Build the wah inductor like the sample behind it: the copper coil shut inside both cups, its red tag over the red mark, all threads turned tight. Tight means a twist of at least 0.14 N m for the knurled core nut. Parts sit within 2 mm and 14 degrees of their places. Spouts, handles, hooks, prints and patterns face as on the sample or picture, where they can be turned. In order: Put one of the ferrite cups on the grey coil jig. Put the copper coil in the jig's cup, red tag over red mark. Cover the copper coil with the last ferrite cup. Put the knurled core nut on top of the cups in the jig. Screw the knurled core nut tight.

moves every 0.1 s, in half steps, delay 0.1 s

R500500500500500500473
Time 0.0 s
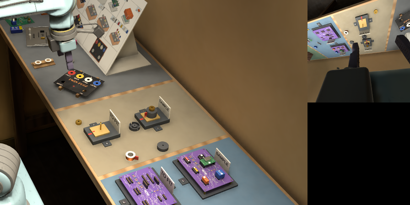C537 R460693540514599501455506589072e385651496

R507506503499488503500
R515518509498472504500
R527530516496454508500
R533538521492438510500
R540542524491428511500
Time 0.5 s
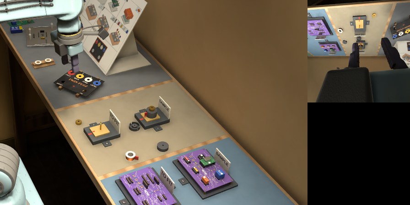C537 R464698542509600501433506574045e391649495

R540542524489426509500
R539542522488428508500
R540544521487428506500
R540542521488428503500
R542542523488428503500
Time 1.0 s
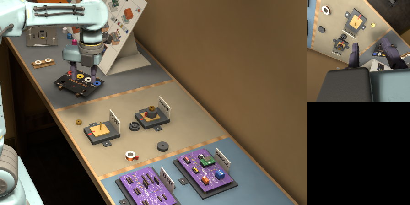C537 R475710549503600493401504514045e413646496

R543544522487426502500
R543544522486428497500
R544542523485426495500
R545542525487426494500
R544542523488428493500
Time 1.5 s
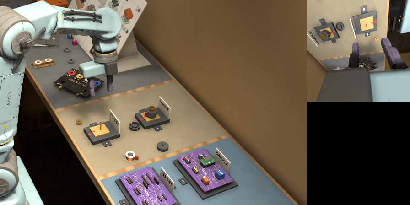C537 R487722555512598485416502446045e431647501

R544542523489428491500
R545542525491428489500
R544542526492428488500
R545544528496426486500
R545546528497428488500e539510501
